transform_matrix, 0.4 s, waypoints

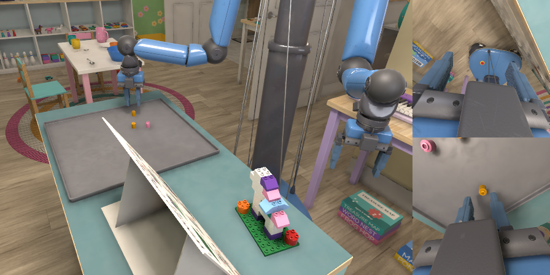R 231 -555 866, 0 0 -100, 33 -95 0, 31. L 491 227 935, 0 0 -100, 0 -100 0, 94. Base. Camera 1198 21 1394, -82 -23 -53, -29 96 4
right matrix: 0.946 0.325 -0.005 0.231 0.325 -0.946 0.003 -0.555 -0.003 -0.005 -1.000 0.866; gripper: 0.031
left matrix: 1.000 0.000 0.000 0.491 0.000 -1.000 0.000 0.227 0.000 0.000 -1.000 0.935; gripper: 0.094
base: 0.000 0.000 0.000

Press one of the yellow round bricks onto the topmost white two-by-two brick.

right matrix: 0.946 0.325 -0.005 0.231 0.325 -0.946 -0.002 -0.556 -0.005 0.001 -1.000 0.862
left matrix: 1.000 0.000 0.000 0.491 0.000 -1.000 0.000 0.228 0.000 0.000 -1.000 0.935
